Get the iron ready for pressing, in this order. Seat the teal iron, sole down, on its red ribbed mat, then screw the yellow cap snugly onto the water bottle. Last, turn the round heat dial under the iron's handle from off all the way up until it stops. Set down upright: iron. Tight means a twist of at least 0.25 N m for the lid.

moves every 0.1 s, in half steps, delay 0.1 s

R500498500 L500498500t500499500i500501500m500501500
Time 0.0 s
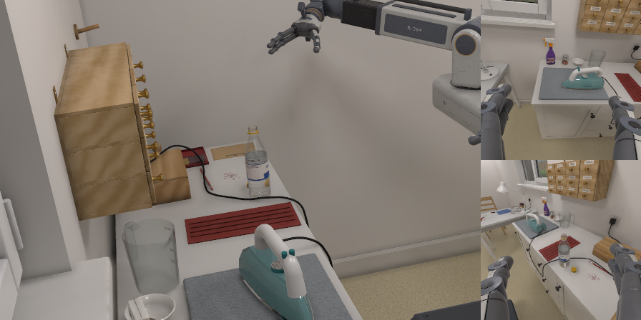C523 R527624748455534417412500548126t500425646i512574647m488574647e573607782 L597625521410543492489497599126t500575645i512426647m488426647e656603550

L491502505496502498500t500491500i500509500m500509500
L477506512491506493500t500488500i500512500m500512500
L458510520485512487500t500489500i500511500m500511500
L441516526478514482500t500492500i500511500m500511500
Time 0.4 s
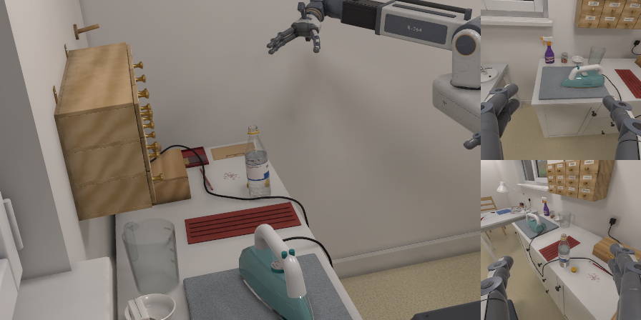C523 R527624748455534417412500548126t500425646i512574647m488574647e573607782 L593626523412547493493502600111t500565646i512436647m488436647e653603551

R502498500 L426522535472518477500t500494500i500511500m500511500
L416526542468522475500t500494500i500511500m500511500
L409528548464524472500t500494500i500511500m500511500
L405528549465524470500t500493500i500511500m500511500
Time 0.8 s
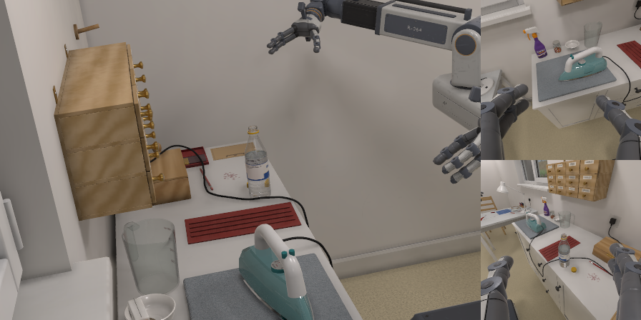C523 R527624748455534417412500548126t500425646i512574647m488574647e573607782 L576632531420560494510523597090t500556646i512449647m488449647e638601556

L401530551463526468500t500492500i500510500m500510500
L401530551463526470500t500492500i500505500m500505500
L401530551463524470500t500491500i500503500m500503500
L403530549463524470500t500496500i500500499m500500499
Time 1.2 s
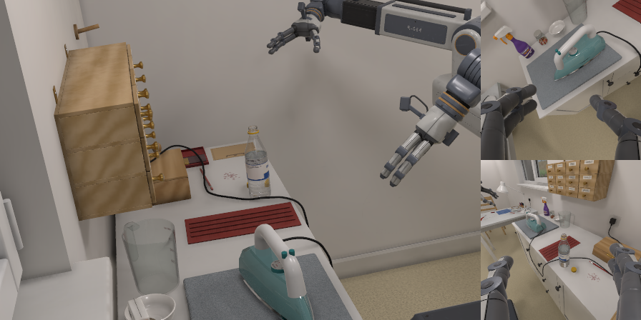C523 R527624748455534417412500548126t500425646i512574647m488574647e573607782 L555639542435575489536544582071t500547646i512459647m488459647e614599565

L403530551463526470500t500494499i500509499m500509499
L403530551463526470500t500499499i500501500m500501500
L403530549465526470500t500493499i500504500m500505500
L405530547465524470500t500498500i500497500m500497500
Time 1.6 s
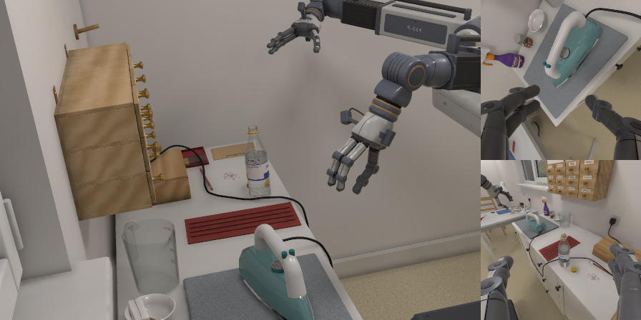C523 R527624748455534417412500548126t500425646i512574647m488574647e573607782 L533646553450583477561553559061t500542645i512463646m488463646e588600577

L412532542466522473500
L422534535470520475500
L433536524476516482500
L442538515483512488500
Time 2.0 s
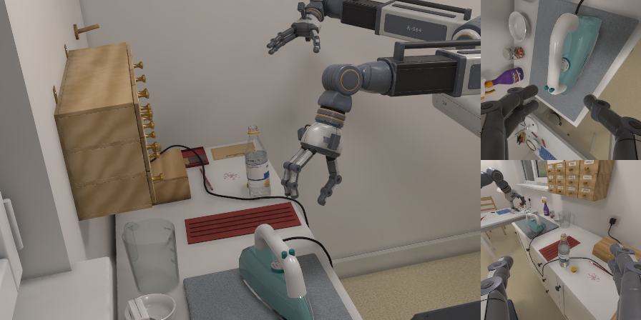C523 R527624748455534417412500548126t500425646i512574647m488574647e573607782 L514654561463585464580549535061t500540645i512461646m488462646e563604589

L455538504491508493500
L468536495
L479530492
L487524491
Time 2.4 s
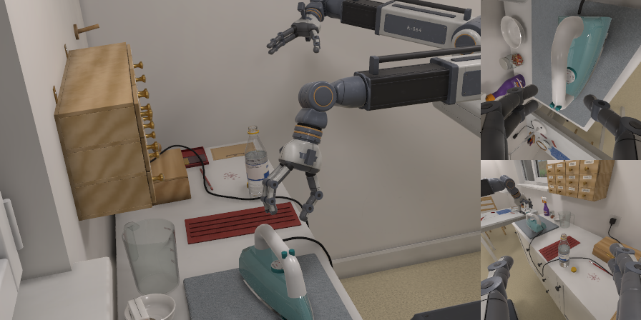C523 R527624748455534417412500548126t500425646i512574647m488574647e573607782 L505663561465585460584547528061t500540645i512461646m488461646e551611593

L495514493
hold
hold
hold
hold
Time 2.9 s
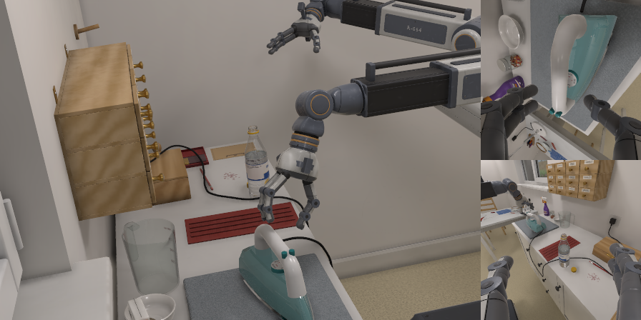C523 R527624748455534417412500548126t500425646i512574647m488574647e573607782 L503666560465585461583548528061t500540645i512461646m488461646e549615591

hold
L504494498
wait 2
L500500498t500499500i500501500m500501500
L495508491t500497500i500502500m500502500
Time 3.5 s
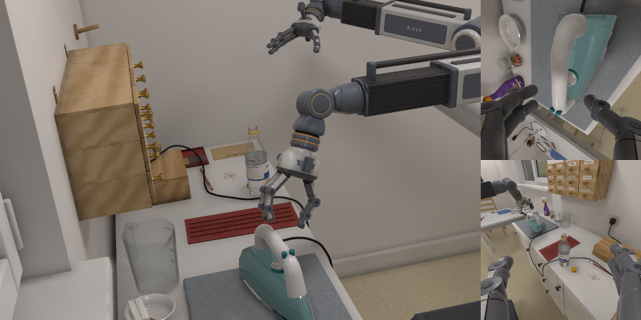C523 R527624748455534417412500548126t500425646i512574647m488574647e573607782 L504665560465585461583548528061t500540645i512461646m488461646e549614591

L490520483t500487498i500510499m500510499
L488528481t500495500i500504500m500504500
L486530481t500486498i500511499m500511499
L488528483t500501501i500500501m500500501
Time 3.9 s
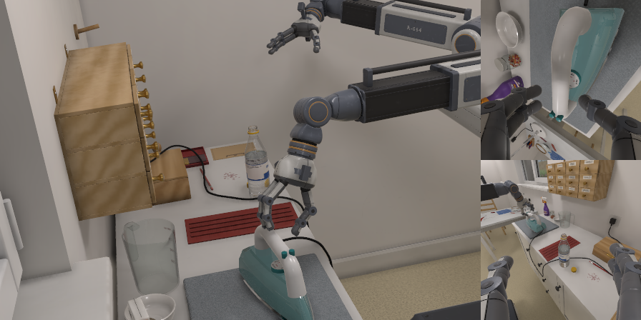C523 R527624748455534417412500548126t500425646i512574647m488574647e573607782 L502670557465585461583548528047t500531644i512467646m488467646e547618589

L491524485t500489498i500509499m500509499
L493518489t500504501i500499501m500499501
L495514493
L498506496
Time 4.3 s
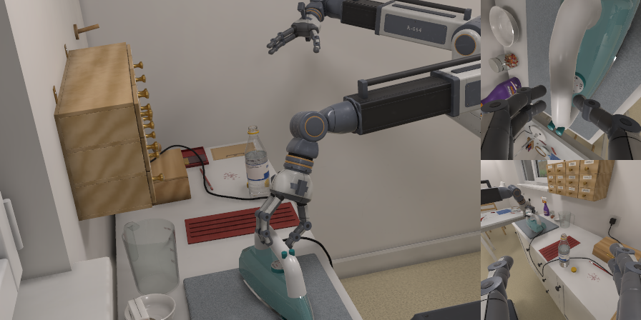C523 R527624748455534417412500548126t500425646i512574647m488574647e573607782 L499676554465585461583548528035t500525644i512473646m488473646e544623586

hold
hold
Lt500496500i500505500m500505500
hold
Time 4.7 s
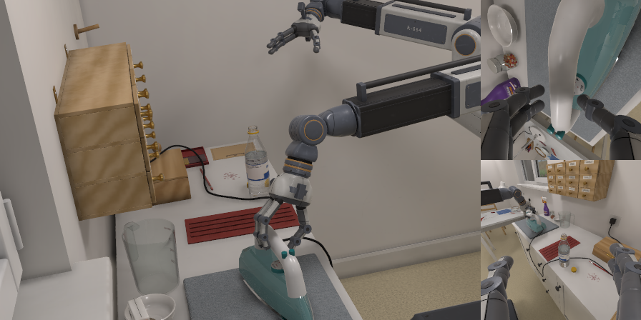C523 R527624748455534417412500548126t500425646i512574647m488574647e573607782 L499677554465585461583548528043t500531645i512470647m488470647e544624585

Lt500495500i500505500m500505500
Lt500496500i500505500m500505500
Lt500496500i500505500m500505500
Lt500496500i500505500m500505500
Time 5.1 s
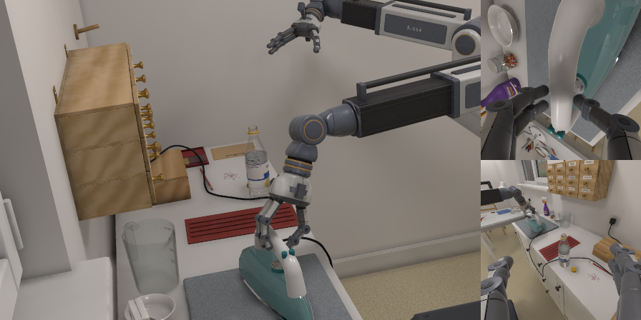C523 R527624748455534417412500548126t500425646i512574647m488574647e573607782 L499677554465585461583548528031t500525645i512477647m488477647e544624585

Lt500501500i500505500m500505500
Lt500501500i500505500m500505500
Lt500494498i500504498m500505498
Lt500479493i500513495m500513495
Lt500468485i500522490m500522490
Lt500466483i500525489m500525489
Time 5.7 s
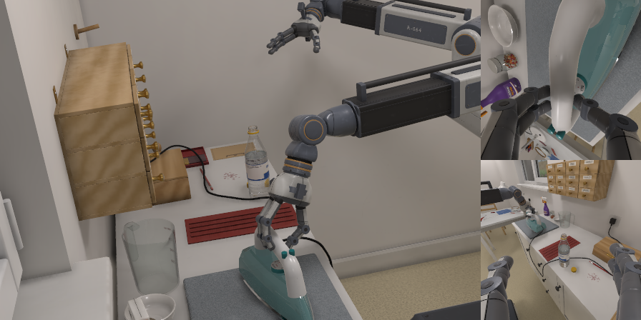C523 R527624748455534417412500548126t500425646i512574647m488574647e573607782 L498677554465585461583548528024t500523645i512481646m488481646e544624585

Li500526488m500526488
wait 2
L502480500
L502462504500502500500
L498442518498512500500
